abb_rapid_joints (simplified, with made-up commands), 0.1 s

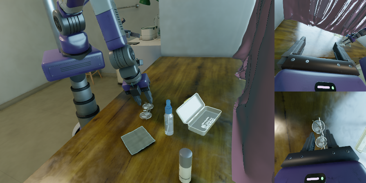R joints 76 34 0 113 48 23 4, 203 -518 824, 35 12 -93, 76 -61 20, 39. L joints 20 45 3 125 91 59 14, 437 32 1004, 36 -92 -16, -90 -39 18, 94. Torso joints 273. Camera -49 -1037 1164, 35 82 -45, 89 -45 -11
T_ROB_R: MoveAbsJ [76.2,34.4,0.0,112.9,48.1,22.9,3.7], v10, fine, tool0;
T_ROB_R: g_MoveTo 38.8;
T_ROB_L: MoveAbsJ [19.6,45.0,3.3,124.7,90.8,59.3,14.1], v10, fine, tool0;
T_ROB_L: g_MoveTo 94.0;
Set_torso [273.3];

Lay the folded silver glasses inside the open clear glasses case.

T_ROB_R: MoveAbsJ [77.7,37.6,1.3,111.0,49.3,21.9,1.9], v150, fine, tool0;
T_ROB_R: g_MoveTo 35.8;
